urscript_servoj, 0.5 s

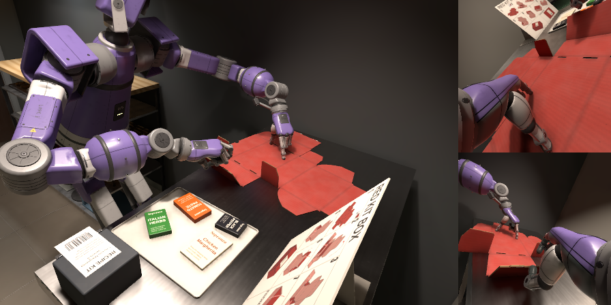R joints 75 54 -75 124 23 -28 59, 462 -14 66, 22 49 -85, 71 51 48, 17, tips 19 26 105, 17 72 107, 6 44 74, -10 40 66. L joints 81 57 -63 84 91 -53 -30, 562 266 13, 2 0 -100, -68 73 -1, 71, tips 16 12 123, 16 -104 124, 6 -43 74, -10 -40 66. Torso joints 454. Base. Camera 818 -703 558, -37 78 -50, 89 46 5
servoj([1.3135, 0.9462, -1.3174, 2.1722, 0.4011, -0.4844, 1.0211]) # right
rq_move(209) # right
set_thumb([0.019, 0.026, 0.105]) # right
set_index([0.017, 0.072, 0.107]) # right
set_middle([0.006, 0.044, 0.074]) # right
set_ring([-0.010, 0.040, 0.066]) # right
servoj([1.4127, 1.0014, -1.1066, 1.4729, 1.5842, -0.9238, -0.5269]) # left
rq_move(67) # left
set_thumb([0.016, 0.012, 0.123]) # left
set_index([0.016, -0.104, 0.124]) # left
set_middle([0.006, -0.043, 0.074]) # left
set_ring([-0.010, -0.040, 0.066]) # left
set_torso([0.454])
set_base([0.000, 0.000, 0.0000])

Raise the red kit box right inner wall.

servoj([1.2336, 0.9951, -1.3576, 2.1236, 0.3608, -0.4259, 0.9596]) # right
rq_move(208) # right
set_thumb([0.017, 0.025, 0.107]) # right
set_index([0.017, 0.070, 0.108]) # right
set_middle([0.007, 0.044, 0.074]) # right
set_ring([-0.010, 0.040, 0.067]) # right
servoj([1.3947, 0.9928, -1.1142, 1.4561, 1.5886, -0.9134, -0.5452]) # left
rq_move(107) # left
set_thumb([0.019, -0.003, 0.127]) # left
set_index([0.018, -0.091, 0.127]) # left
set_middle([0.006, -0.043, 0.075]) # left
set_base([0.000, 0.000, -0.0004])
